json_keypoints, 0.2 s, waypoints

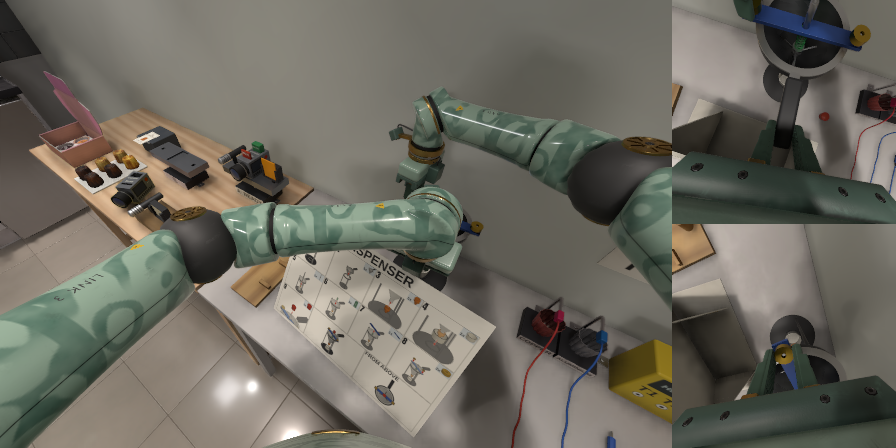R 590 -184 1101, 0 0 -100, 74 -68 0, 24. L 417 -167 1092, 35 -23 -91, -53 -85 1, 24. Base. Head 0 47. Camera 104 -1 1539, 68 0 -73, -1 -100 0
{"right": {"points": [590.8, -184.4, 1221.2, 574.2, -169.4, 1101.2, 606.6, -199.2, 1101.1]}, "left": {"points": [375.3, -139.6, 1201.6, 405.9, -185.2, 1092.6, 428.9, -148.1, 1092.3]}, "base": [0.0, 0.0, 0.000], "head": [-0.005, 0.821]}

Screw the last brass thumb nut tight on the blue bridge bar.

{"right": {"points": [590.7, -184.9, 1221.3, 581.4, -167.0, 1101.3, 599.0, -202.3, 1101.2]}, "left": {"points": [374.5, -139.3, 1201.7, 406.2, -182.9, 1092.8, 426.6, -149.9, 1092.4]}, "head": [0.003, 0.822]}
